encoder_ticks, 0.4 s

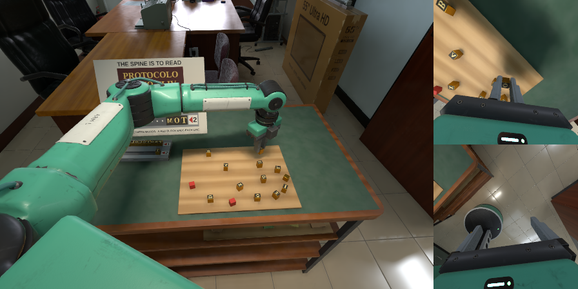R joints 154 79 -131 123 -69 103 -138, 404 -415 324, 0 0 -100, 0 -100 0, 110. L joints 80 26 -89 81 82 -86 -63, 664 116 67, 0 1 -100, 88 -48 0, 17. Torso joints 558. Base. Head 25 45. Camera 129 32 601, 64 30 -71, 42 -91 0
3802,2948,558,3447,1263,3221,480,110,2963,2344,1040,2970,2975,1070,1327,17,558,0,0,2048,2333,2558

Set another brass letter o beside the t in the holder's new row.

3802,2949,558,3446,1263,3222,479,110,2953,2532,1045,3124,2978,1074,1471,11,557,0,0,2048,2332,2558
